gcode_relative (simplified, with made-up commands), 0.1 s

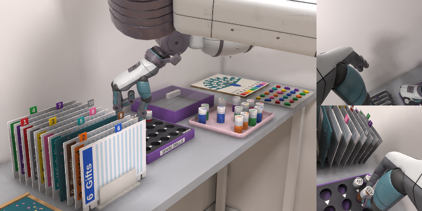R 870 -14 886, 1 0 -100, 75 66 0, 10, tips 21 36 153, 24 76 155, 9 55 78. L 831 66 1325, 0 0 -100, -100 0 0, 119, tips 22 14 152, 30 -130 154, 6 -130 154. Camera 145 890 1325, 54 -78 -33, -82 -57 0

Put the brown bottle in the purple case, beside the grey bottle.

T1 G91 G1 X0.1 Y-0.4 Z-2.1 A0.0 B0.0 C0.0 S0.0
T2 G91 G1 X0.0 Y-0.2 Z0.0
